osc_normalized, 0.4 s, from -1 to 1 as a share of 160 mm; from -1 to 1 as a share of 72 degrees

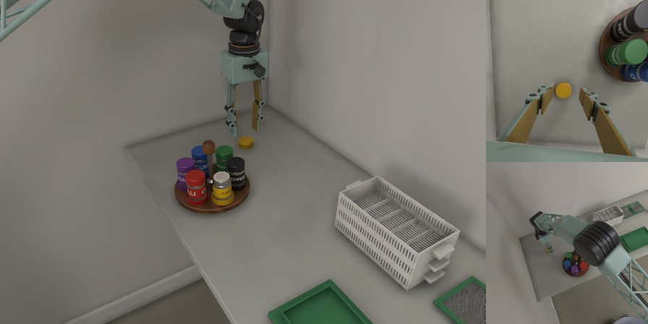R 946 366 83, -2 -1 -100, -100 4 2, 67. Camera 406 -578 694, 40 72 -57, 86 -50 -3

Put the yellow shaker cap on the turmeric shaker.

[0.041, 0.018, -0.068, 0.000, 0.000, 0.000, 0.24]
